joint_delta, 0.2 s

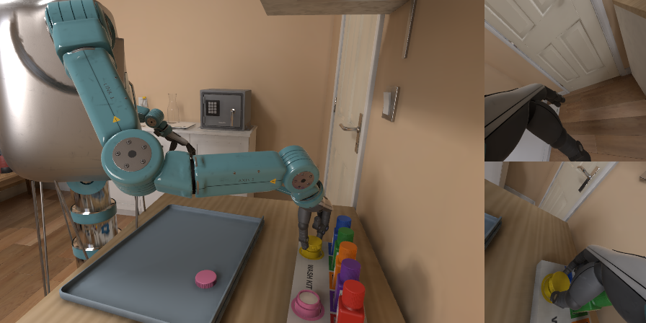R joints 16 39 1 76 57 -59 -34, 488 -441 64, 0 0 -100, 94 33 0, 23, tips 15 20 124, 14 73 125, 6 45 63. L joints -25 52 -4 117 21 -44 35, 336 369 43, 0 0 -100, -100 0 0, 96, tips 15 12 123, 21 -106 124, 4 -106 125. Torso joints 382. Base. Camera 111 -915 419, 37 89 -28, 93 -38 2

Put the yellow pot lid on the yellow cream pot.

R501497498492500506494485t501514497i502486497m500500500 B500500500
